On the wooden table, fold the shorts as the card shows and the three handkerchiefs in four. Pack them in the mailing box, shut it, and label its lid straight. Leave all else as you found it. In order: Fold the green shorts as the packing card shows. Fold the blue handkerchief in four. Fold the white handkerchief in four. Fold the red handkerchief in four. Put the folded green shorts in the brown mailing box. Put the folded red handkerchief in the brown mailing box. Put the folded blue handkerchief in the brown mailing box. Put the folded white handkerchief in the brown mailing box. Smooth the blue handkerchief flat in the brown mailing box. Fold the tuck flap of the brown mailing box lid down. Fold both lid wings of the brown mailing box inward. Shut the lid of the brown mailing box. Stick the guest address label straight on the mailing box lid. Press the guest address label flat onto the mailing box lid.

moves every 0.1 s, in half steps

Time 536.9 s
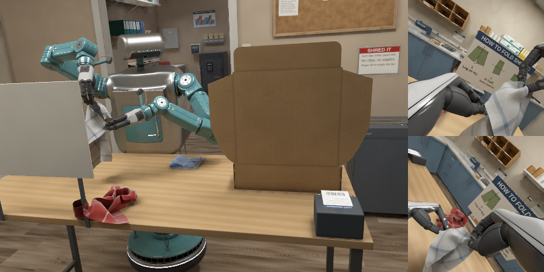C515 R383545574500600500507500400000t517542623i521557625m504556624e324505644 L400568569405530492491500600000t514461626i520449626m505451625e503593615

L526478496502506475500
L523476494502508475500e523438470
L519472495502508473500e515436467
L517468495501506469500e502436465
L516464497501506469500e494438466
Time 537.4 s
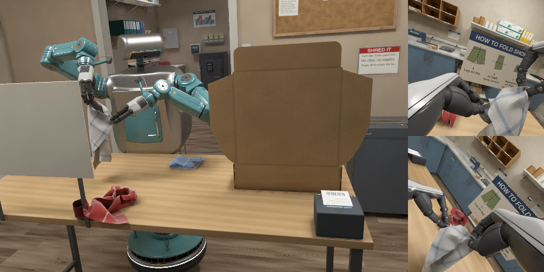C515 R383545574500600500507500400000t517542623i521557625m504556624e324505644 L405562568415553498497500600000t514461626i520449626m505451625e507577606

L516464497501506469500
L516464497499506468500
L514466498499506470500
L508478499501504482500
L504492499501502492500
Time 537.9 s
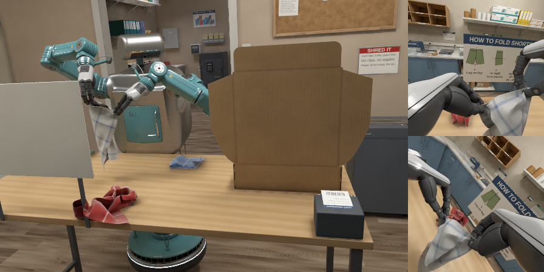C515 R383545574500600500507500400000t517542623i521557625m504556624e324505644 L409555568429571501502500600000t514461626i520449626m505451625e504564600

hold
hold
hold
hold
hold
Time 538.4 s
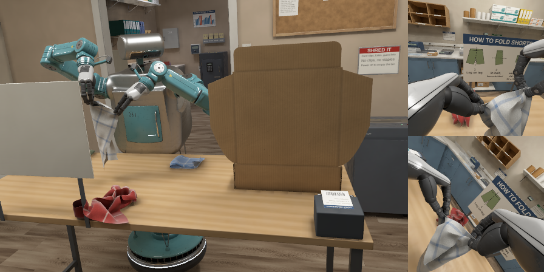C515 R383545574500600500507500400000t517542623i521557625m504556624e324505644 L409555568430571501502500600000t514461626i520449626m505451625e504563599

hold
hold
hold
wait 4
R497504507500498500500 L495498505497508492500
R494508511500494500500 L492496511493516483500
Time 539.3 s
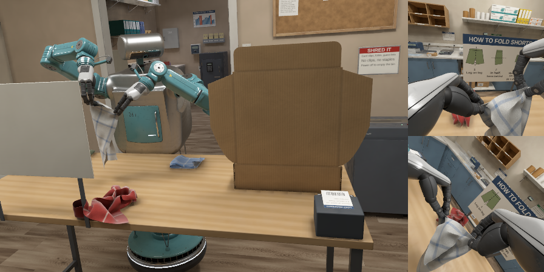C515 R383545574500600500507500400000t517542623i521557625m504556624e323505644 L409555568430571502503500600000t514461626i520449626m505451625e503563599

R490510514500492500500 L488496514492520477500
R490510514500492500500 L488494514492520477500
R492510513502494500500e486500510 L490494514490518477500
R492510513502494500500 L488494516490518477500
R492510513500494500500 L488496514492518477500
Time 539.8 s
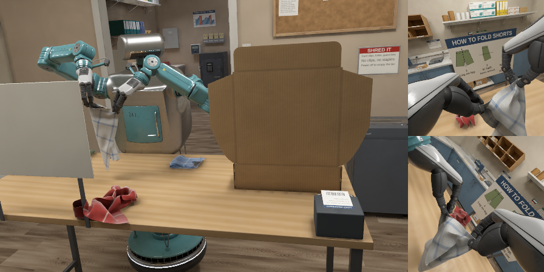C515 R381548578500600500514500401000t517542623i521557625m504556624e319506647 L407554572448585506522506597000t514461626i520449626m505451625e498556596

R490510514500492500500 L488496514492520477500
R490510514500492500500 L490496514492520479500
R492510513500494500500 L488496516492518479500
R492512513500494500500 L488496516492518477500
R492512513500494500500 L488496516490520477500
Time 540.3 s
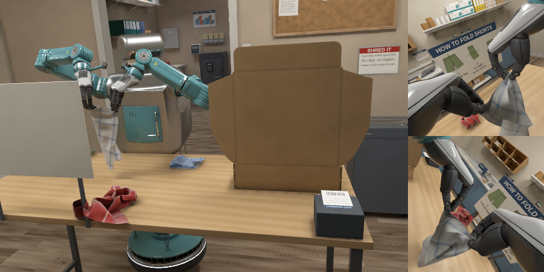C515 R379551582500600500520500402000t517542623i521557625m504556624e314508649 L405553576469595507540506592000t514461626i520449626m505451625e491550593

R490510514500494500500 L488496514490520477500
R492508513500492500500 L488496514492518477500
R490510514502492500500 L488496516492518477500
R490510514502494500500 L488496516492518479500
R492510513500494500500 L488496516492520479500
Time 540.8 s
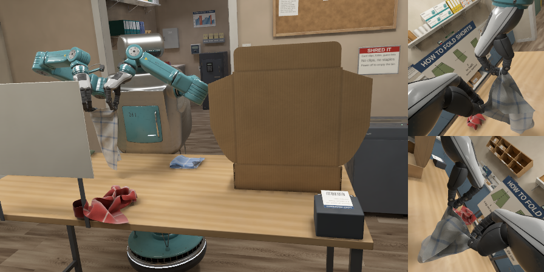C515 R376553585500600500526500403000t517542623i521557625m504556624e310510651 L402552580490599503556503583000t514461626i520449626m505451625e483543592

R490512516500494500500 L489498518492518479500
R484514525502496500500 L484504527496512487500e476478500
R477516534506498499500 L477508534503504493500e482478501
R476518540506500499500 L476510538506500497500e486474502
R474518541506500499500 L476512540506500499500
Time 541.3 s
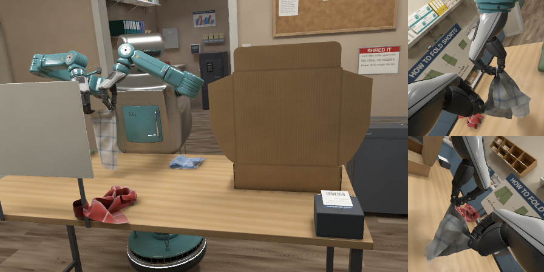C515 R372557593501600502529502404000t517542623i521557625m504556624e303513656 L398554587501600503563497577000t514461626i520449626m505451625e477537592

R474518541506500499500 L476512540506500499500
R474518541508500499500 L476512540506500499500
R474518539508500501500 L476512540506500499500
R478516536506500501500 L478510538506500499500e478488502
R485510523e487504520 L485506523e488488502
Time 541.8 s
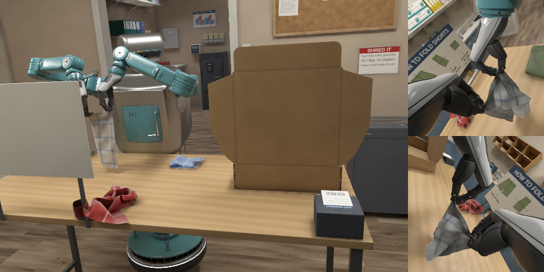C515 R365562603502600508529507405000t517542623i521557625m504557624e296517664 L391557598502600508563493577000t514461625i520449626m505450625e470536592

R495502509502500500500e496498511 Le496494503
Re500496502
hold
hold
R498500500 L500500500
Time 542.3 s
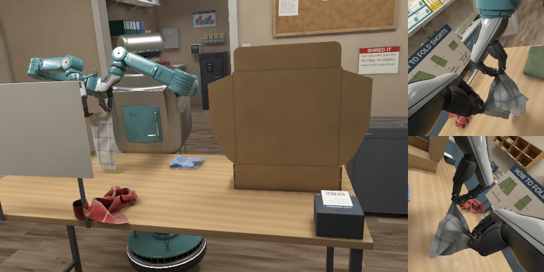C515 R365562605502600509529508405000t517542623i521557625m504557624e296516665 L391557599502600508563493577000t514461625i520449626m505450625e470535592

hold
hold
hold
hold
hold
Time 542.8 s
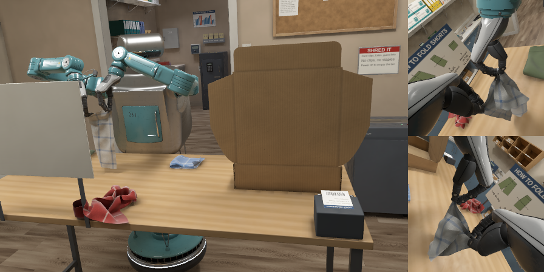C515 R365562605502600509529508405000t517542623i521557625m504557624e296516665 L391557599502600508563493577000t514461625i520449626m505450625e470535592

hold
hold
hold
hold
hold
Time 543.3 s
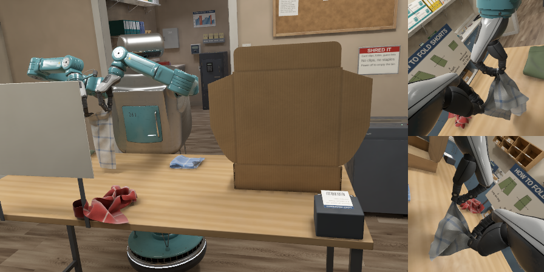C515 R365562605502600509529508405000t517542623i521557625m504557624e296516665 L391557599502600508563493577000t514461625i520449626m505450625e470535592

hold
hold
hold
hold
hold
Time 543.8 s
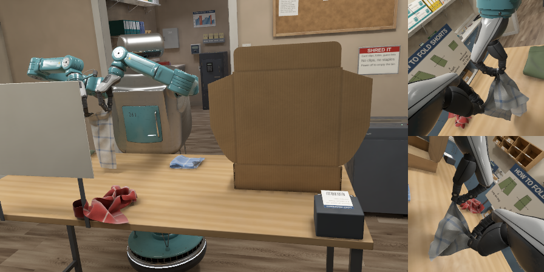C515 R365562605502600509529508405000t517542623i521557625m504557624e296516665 L391557599502600508563493577000t514461625i520449626m505450625e470535592

R510490488498500500500 L508486489502498498500
R521482478496500501500 L516472477502496498500
R526476473496500501500 L519466470501494496500e519470505
R524476474494500501500 L520468472501494496500e520458509
R524476474494500501500 L518466473501494496500e520462509
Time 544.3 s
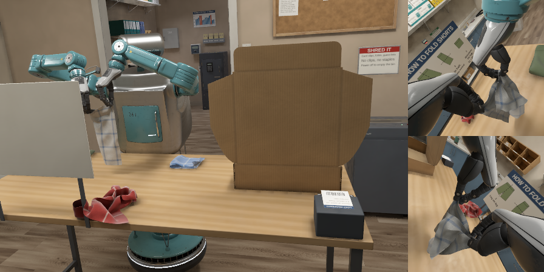C515 R370557599501600505529505404000t517542623i521557625m504557624e300513660 L395550593504599510559490580000t514461625i520449626m505450625e473529593

R524476476494500501500 L520466472501494496500
R526476473 L519466470501496496500
R524478474496500501500e516492485 L518468473501496496500e511474508
R524478474494500501500e526484484 L518468473502494498500e514464512
R524476476494500501500 L520468472502492498500e514468512
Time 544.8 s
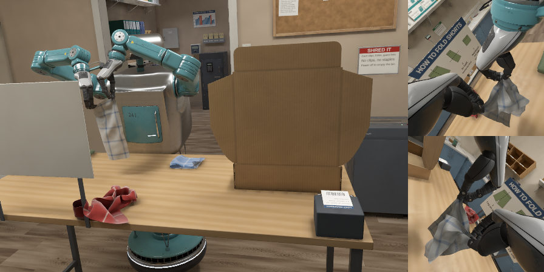C515 R376551592500600501529501404000t517542623i521557625m504557624e307509655 L400541586507599512555486582000t514461625i520449626m505450625e476522595

R527478477490498500500 L520466474500490498500
R527484479487496496500 L521470478500484498500e508474511
R525486482485496494500 L519468481500482500500e509466515
R525484482483498495500 L519468481500482500500e509468515
R527484481485498494500 L521468480498480500500e504472513
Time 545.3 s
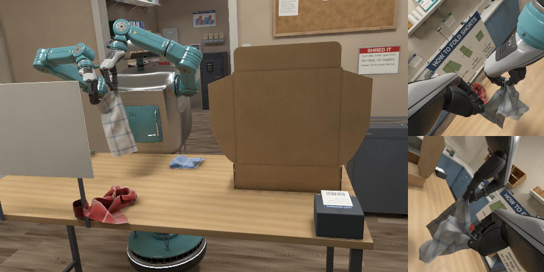C515 R384546586504599489531488406000t517542623i521557625m504557624e311507652 L405533580506599513542486590000t514461625i520449626m505450625e479514599

R525486482487498496500 L519472481498482500500e504474513
R516492489491498497500 L512482488500490500500t502485495e506484509
L503492495500496500500
hold
hold
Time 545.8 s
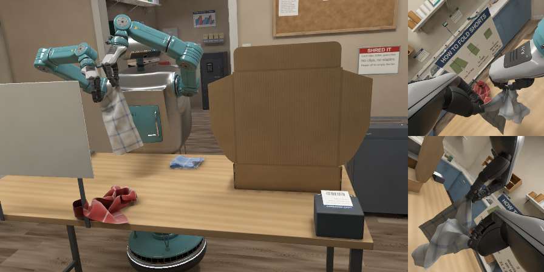C515 R387544584506599484532483407000t517542623i521557625m504557624e313507651 L407530578505599513536486592000t514460625i520449626m505450625e479511601

hold
hold
Rt499504499i500496499
Rt499499500i500499500m500501500
Rt498492501i500505500m500505500
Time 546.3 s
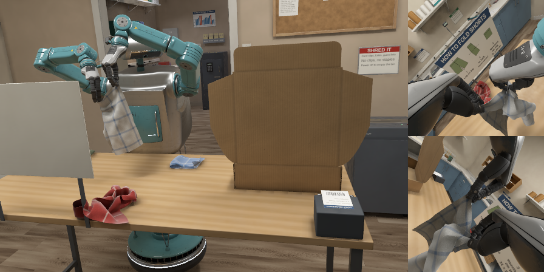C515 R387545584506599484532483407001t517541623i521557625m504557625e312507651 L407530578505599513536486592000t514460625i520449626m505450625e479511601

Rt498488502i500507501m500507501
Rt498489502i500508501m500507501
Rt499493501i500504501m500504501
hold
hold
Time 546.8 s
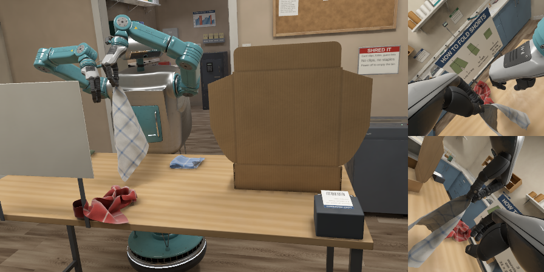C515 R387545584506599484532483407020t515529625i521564626m504564626e313507651 L407530578505599513536486592000t514460625i520449626m505450625e479511601

hold
hold
Rt500497500i500503500m500503500
R500496500t500493500i500508500m500507500
R498492500t500498500i500502500m500502500
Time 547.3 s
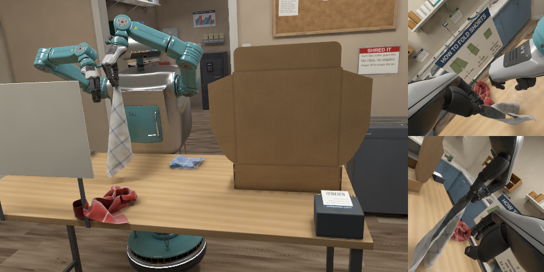C515 R387544584506599484532483407028t515525625i521569626m504569626e313507651 L407530578505599513536486592000t514460625i520449626m505450625e479511601

R492484501t500494500i500506500m500506500
R482480503t500495500i500505500m500505500
R465480508
R459486509
R473492507
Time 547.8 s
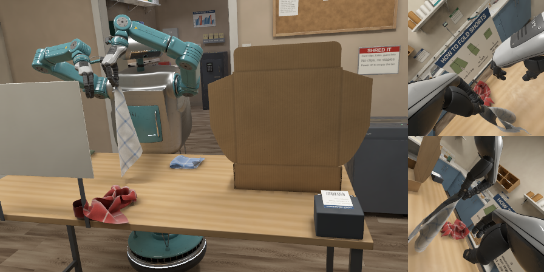C515 R379540585506599484532483407039t515520625i521574626m504574626e308507655 L407530578505599513536486592000t514460625i520449626m505450625e479511601

hold
hold
hold
hold
hold
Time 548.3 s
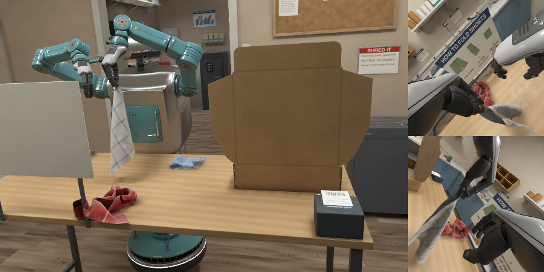C515 R379540585506599484532483407039t515520625i521574626m504574626e308508656 L407530578505599513536486592000t514460625i520449626m505450625e479511601

hold
hold
hold
hold
hold
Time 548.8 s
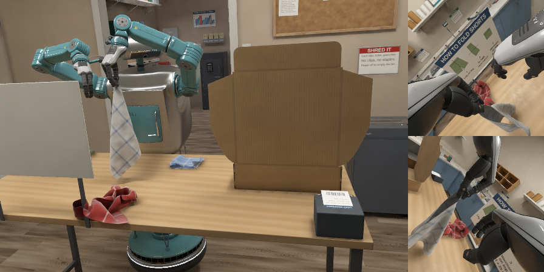C515 R379540585506599484532483407039t515520625i521574626m504574626e308507656 L407530578505599513536486592000t514460625i520449626m505450625e479511601

hold
hold
hold
hold
hold
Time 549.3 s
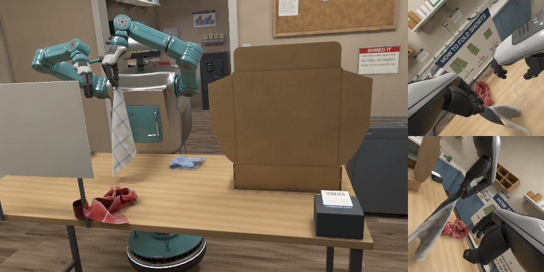C515 R379540585506599484532483407039t515520625i521574626m504574626e308507656 L407530578505599513536486592000t514460625i520449626m505450625e479511601

hold
hold
hold
hold
hold
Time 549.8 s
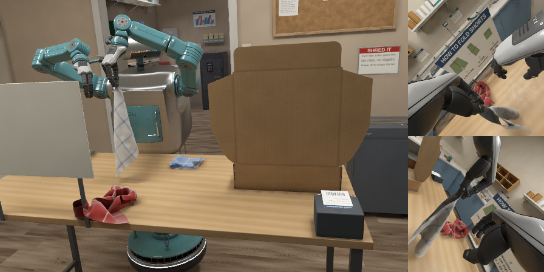C515 R379540585506599484532483407039t515520625i521574626m504574626e308507656 L407530578505599513536486592000t514460625i520449626m505450625e479511601

hold
hold
hold
hold
hold
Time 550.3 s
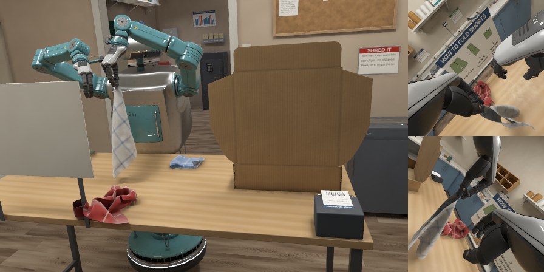C515 R379540585506599484532483407039t515520625i521574626m504574626e308507656 L407530578505599513536486592000t514460625i520449626m505450625e479511601

hold
hold
hold
hold
hold
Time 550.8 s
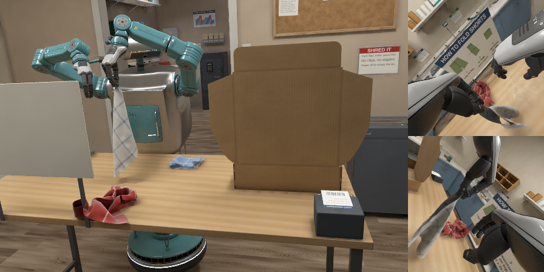C515 R379540585506599484532483407039t515520625i521574626m504574626e308507656 L407530578505599513536486592000t514460625i520449626m505450625e479511601

hold
hold
hold
hold
hold
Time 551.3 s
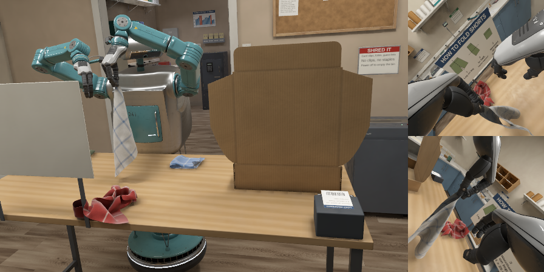C515 R379540585506599484532483407039t515520625i521574626m504574626e308507656 L407530578505599513536486592000t514460625i520449626m505450625e479511601

hold
hold
hold
hold
hold
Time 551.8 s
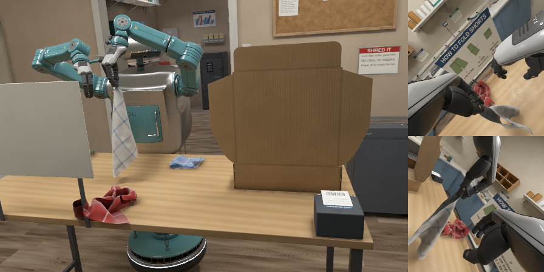C515 R379540585506599484532483407039t515520625i521574626m504574626e308507656 L407530578505599513536486592000t514460625i520449626m505450625e479511601

hold
hold
hold
hold
hold
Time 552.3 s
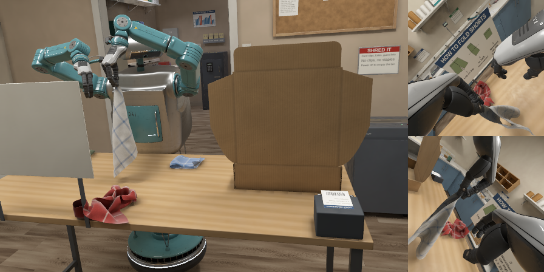C515 R379540585506599484532483407039t515520625i521574626m504574626e308507656 L407530578505599513536486592000t514460625i520449626m505450625e479511601

hold
hold
hold
hold
hold
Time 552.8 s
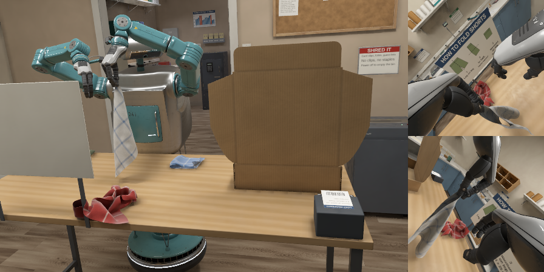C515 R379540585506599484532483407039t515520625i521574626m504574626e308507656 L407530578505599513536486592000t514460625i520449626m505450625e479511601

hold
hold
hold
hold
hold
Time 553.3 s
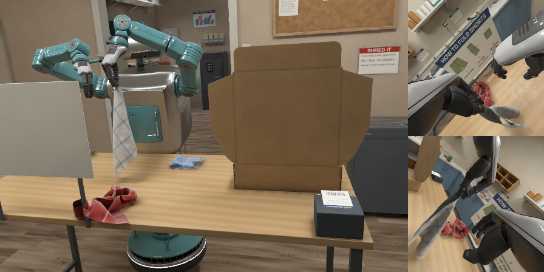C515 R379540585506599484532483407039t515520625i521574626m504574626e308507656 L407530578505599513536486592000t514460625i520449626m505450625e479511601

hold
hold
hold
hold
hold
hold
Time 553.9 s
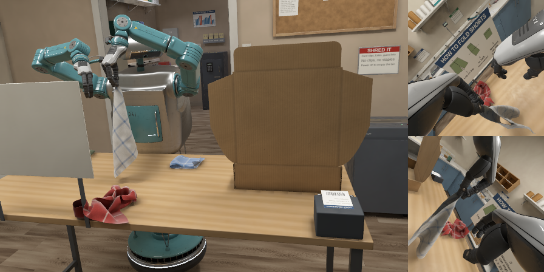C515 R379540585506599484532483407039t515520625i521574626m504574626e308507656 L407530578505599513536486592000t514460625i520449626m505450625e479511601

hold
hold
hold
hold
hold
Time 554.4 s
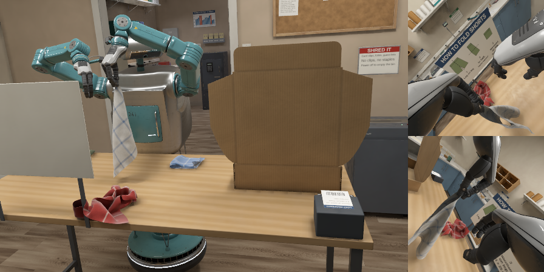C515 R379540585506599484532483407039t515520625i521574626m504574626e308507656 L407530578505599513536486592000t514460625i520449626m505450625e479511601

hold
hold
hold
hold
hold
